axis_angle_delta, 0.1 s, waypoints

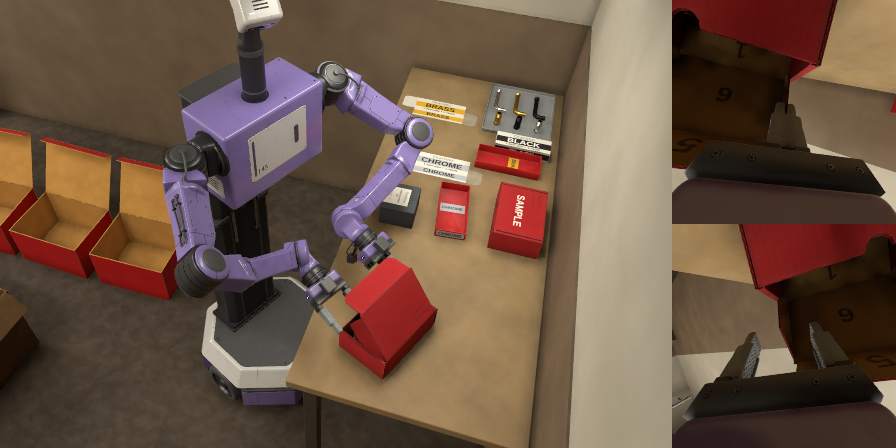R 510 -132 139, 93 -5 -37, 8 99 7, 70. L 518 69 136, 92 6 -38, -9 99 -6, 2. Base. Camera 1051 -803 1440, -45 50 -74, 73 68 2

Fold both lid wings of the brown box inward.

right position: -0.8 -6.6 2.4; rotation: -0.23 0.97 -0.09 7.3; gripper: 7.1
left position: 0.0 0.0 0.0; rotation: -0.96 0.12 0.25 0.4; gripper: 0.0
base: 0.0 0.0 0.1
